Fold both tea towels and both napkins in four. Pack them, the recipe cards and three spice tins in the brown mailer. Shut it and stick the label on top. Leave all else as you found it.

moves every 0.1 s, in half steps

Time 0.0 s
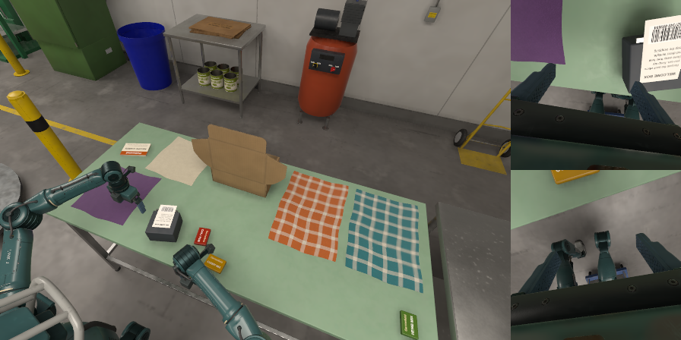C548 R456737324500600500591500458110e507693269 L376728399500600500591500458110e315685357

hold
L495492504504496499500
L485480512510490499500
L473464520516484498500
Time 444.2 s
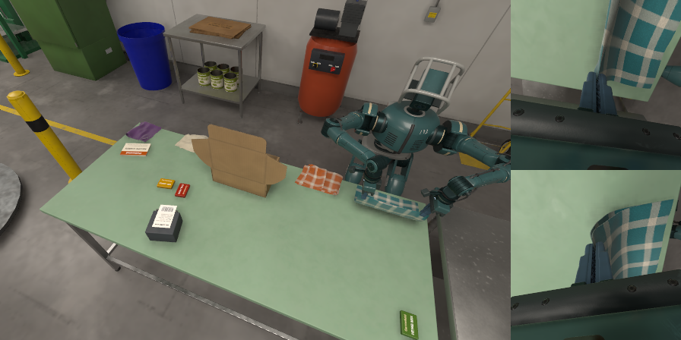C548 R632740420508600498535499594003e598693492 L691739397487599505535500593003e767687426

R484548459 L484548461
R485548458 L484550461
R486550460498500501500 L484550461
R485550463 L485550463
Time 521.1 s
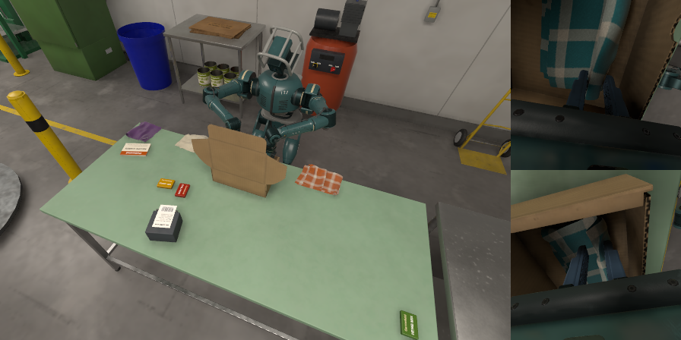C548 R481751493506599486535511593024e442698566 L517751479480598497535510593024e596691510

R500498500
L499500498
hold
R500496500 L500498500
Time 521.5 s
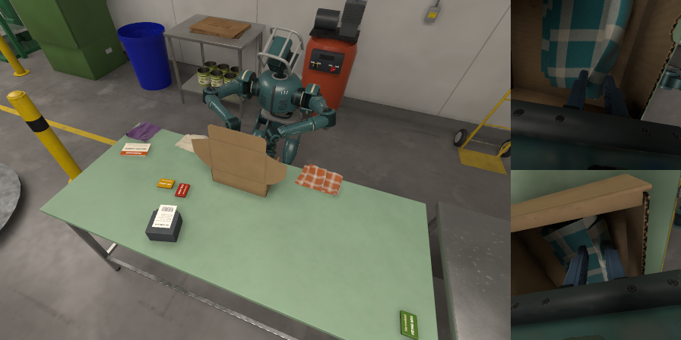C548 R481751493506599486535511593024e442697566 L517751479480598497535511593024e596691510

R500484500 L500484500
R500468500 L500468500
R501450502 L501448502
R501438502498500501500 L501438504498500501500
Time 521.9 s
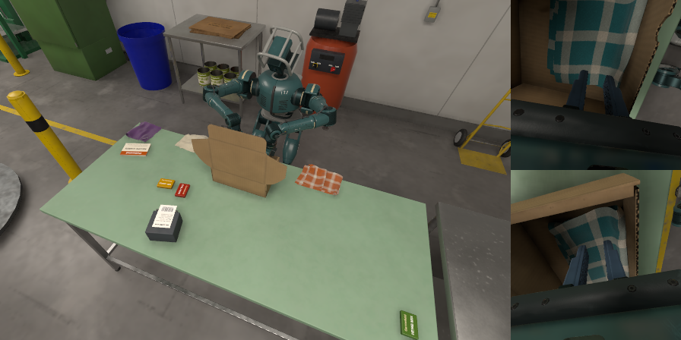C548 R481744493506599486536511593024e443695567 L517743479480598496535511593024e596689511

R503430508492500503500 L502430506492500503500e509462514
R504428511487500505500 L503430509487500505500
R506432517483500506500 L505432515483500506500
R509438520483500506536 L509438520483500506536
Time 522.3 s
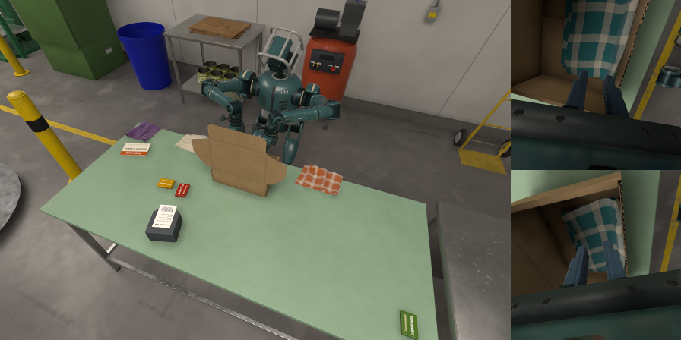C548 R482729495502597476535521591024e441688570 L517729482476596487535521591025e600681514

R513448530482500509500 L512448528481500507500
R513456538482500509500 L514454535481500507500
R517462547482500509500e478468540 L518460545479500507500e546468522
R520468550481500507500e479470541 L520466550480500509500e547470526
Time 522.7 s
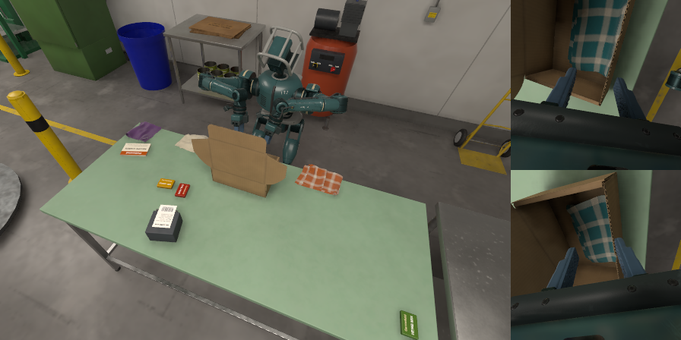C548 R485720503497593463533536587058e437681577 L521720490472592473533536587060e608675518

R518478547485500505500 L518478547486500507500
R512488534491500503500 L514488533491500503500
R506496517494500502500 L508496516
hold
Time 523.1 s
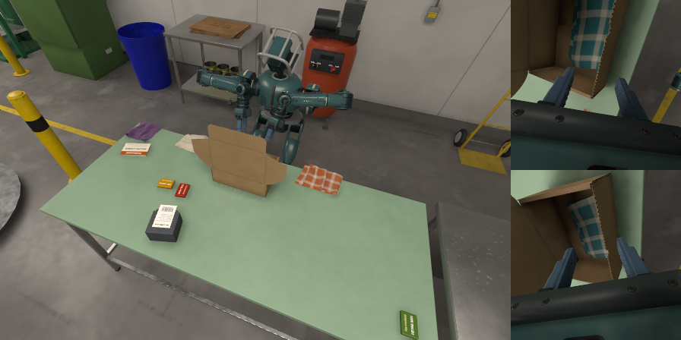C548 R488717509495590456532543584060e434678582 L523717496469589467532542585060e614673521

L500500500
hold
hold
hold
R507502483508500499484 L520498497
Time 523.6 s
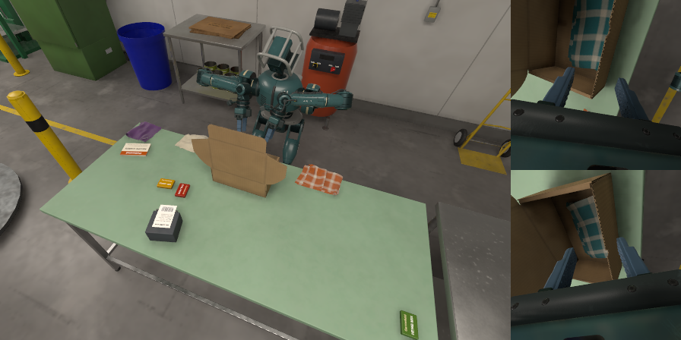C548 R488717509495590457532543584060e434678582 L523717496469590468532542585060e614673521

R513506466515502501500 L544496493
R522512448523502500500 L569496486
R522518437528502501500 L580496487e575520520
R520526431532504499500 L585496487e577522526
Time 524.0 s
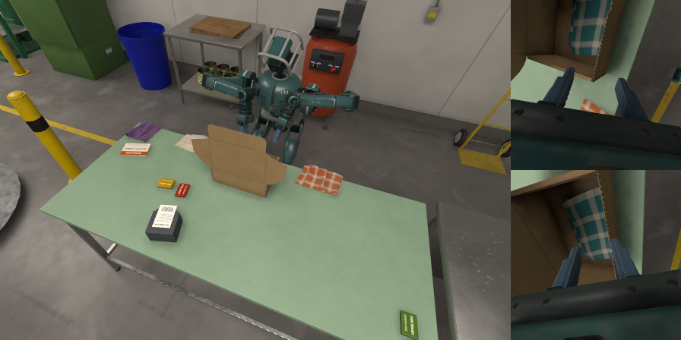C548 R491720500494596471534529590044e445679572 L535716494469589468532542585060e626676524

R520530431530504500500 L581496490
R516532431522502496500 L573498491500500500500
R513536430517500494500 L566498494
R507534442513500495500 L554500496
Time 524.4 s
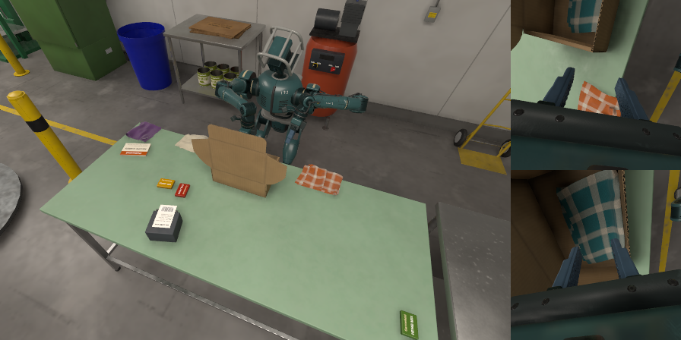C548 R495727486496599490536511593044e465685558 L551716492469589468532542585060e639682529

R506530462509500497500 L537500497
R501524474506500498500 L525500500
R501522478506500498500 L522500501
R502522476506500498500 L523500500
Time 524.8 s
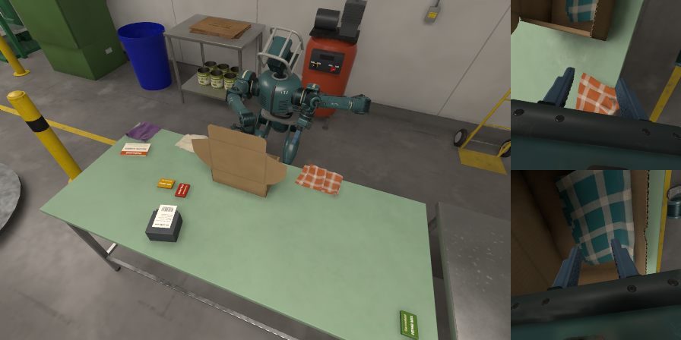C548 R496732480499600497536503593044e478691553 L558716492469589468532542585060e644685532

R502528480506500498500 L527500499
R500550487 L534500499
R497568492502500499500 L539500501
R494576494 L535500503
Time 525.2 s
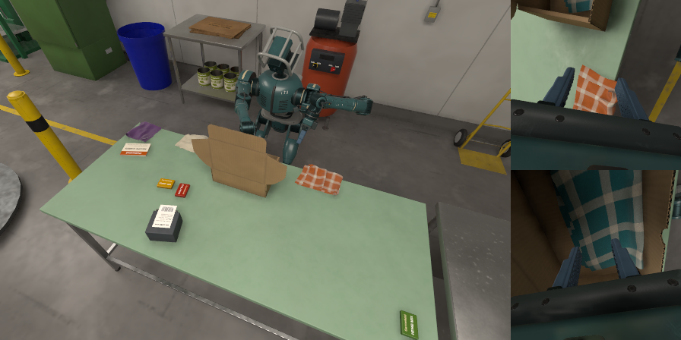C548 R496742477500600500535500594044e487697551 L564716492469589468532542585060e649689535

R497572497 L529500503
R499558498 L520500502
R499542498 L511500502
R499520498
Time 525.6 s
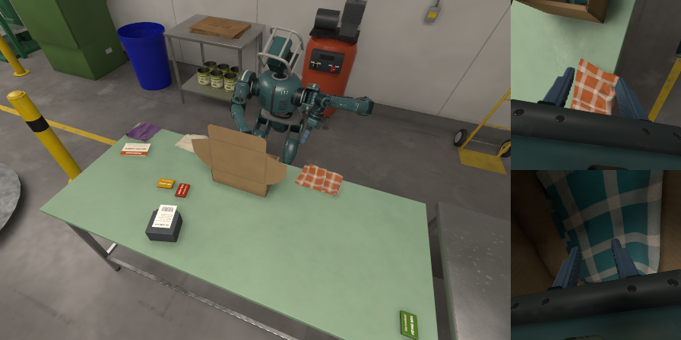C548 R496755477500600500535500594044e482703551 L569716493469589468532542585060e652691537

R500506500
hold
hold
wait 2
R500504500
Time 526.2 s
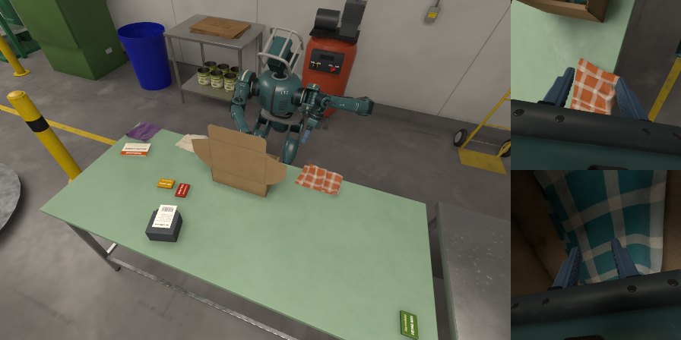C548 R496755477500600500535500594044e481703551 L569716493469589468532542585060e652691537

R500508500
R500512500
R500512500
R500512500
